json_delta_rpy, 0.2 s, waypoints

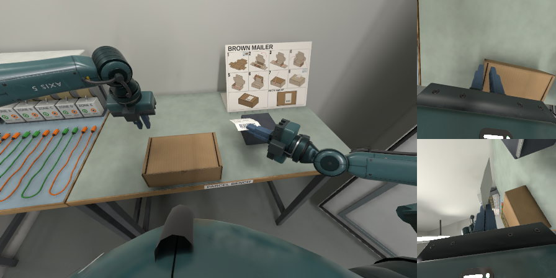R 448 -194 1007, 77 63 -10, -13 0 -99, 0. L 525 135 1000, 26 1 -97, -4 -100 -2, 14. Base. Head -8 46. Camera 109 -12 1333, 69 -10 -72, -15 -99 0

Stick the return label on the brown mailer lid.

{"right": {"position": {"x": -9.9, "y": 51.4, "z": -4.9}, "rotation": {"roll": -0.3, "pitch": -0.1, "yaw": -0.1}}, "left": {"position": {"x": 0.1, "y": 0.0, "z": -0.1}}, "base": {"forward": -0.1, "left": 0.2, "turn_left": 0.0}}
